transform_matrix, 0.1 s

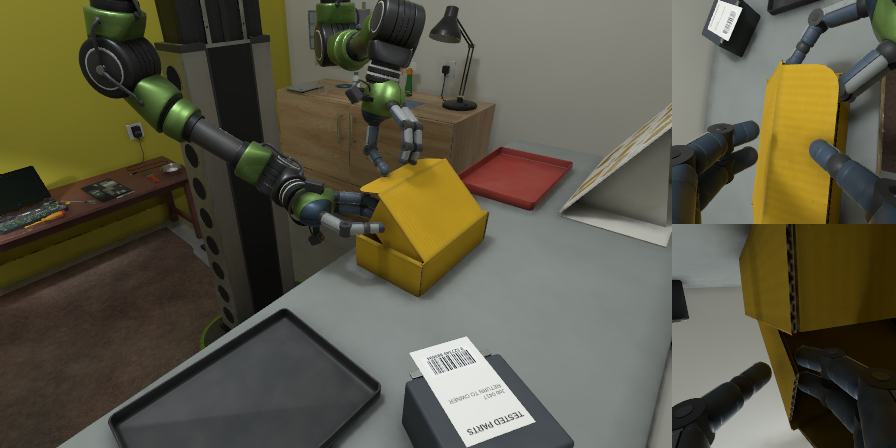R 465 -109 106, 93 36 -8, -36 93 -2, 19, tips 0 -19 145, 12 17 146, -12 17 147. L 434 -23 176, 55 -36 -75, -81 -1 -59, 40, tips 0 29 145, 12 -28 146, -12 -28 147. Base. Camera 794 -556 435, -59 62 -52, 74 68 -3
right matrix: -0.064 -0.358 0.932 0.465 -0.051 0.933 0.355 -0.109 -0.997 -0.025 -0.078 0.106; gripper: 0.019; thumb: 0.000 -0.019 0.145; index: 0.012 0.017 0.146; middle: -0.012 0.017 0.147
left matrix: -0.209 -0.806 0.554 0.434 -0.932 -0.007 -0.361 -0.023 0.295 -0.592 -0.750 0.176; gripper: 0.040; thumb: 0.000 0.029 0.145; index: 0.012 -0.028 0.146; middle: -0.012 -0.028 0.147
base: 0.000 0.000 0.000

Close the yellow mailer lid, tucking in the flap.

right matrix: -0.064 -0.357 0.932 0.454 -0.052 0.934 0.355 -0.115 -0.997 -0.025 -0.078 0.106; index: 0.012 0.018 0.146; middle: -0.012 0.018 0.147
left matrix: -0.209 -0.806 0.555 0.434 -0.932 -0.007 -0.361 -0.022 0.295 -0.593 -0.750 0.176; gripper: 0.041; middle: -0.012 -0.027 0.146
